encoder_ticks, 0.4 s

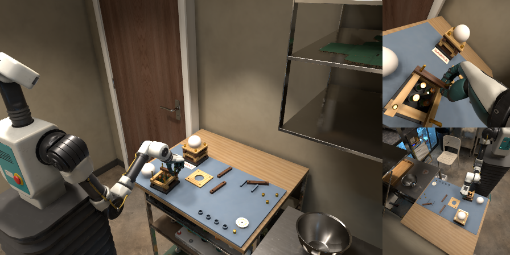R joints 13 -1 105 -4 -81 3, 498 -239 81, 0 -2 -100, 100 -7 0, 12, tips 15 33 124, 24 59 125, 6 60 126, -10 43 56, -22 41 51. Torso joints 443. Base. Camera -433 -950 983, 74 47 -48, 52 -85 -5
2195,2040,3243,2000,1125,2077,12,15,33,124,24,59,125,6,60,126,-10,43,56,-22,41,51,443,0,0,2048

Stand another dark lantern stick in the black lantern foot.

2195,2041,3244,2001,1124,2077,21,15,27,125,24,65,125,6,65,126,-10,43,56,-21,41,52,443,0,0,2048
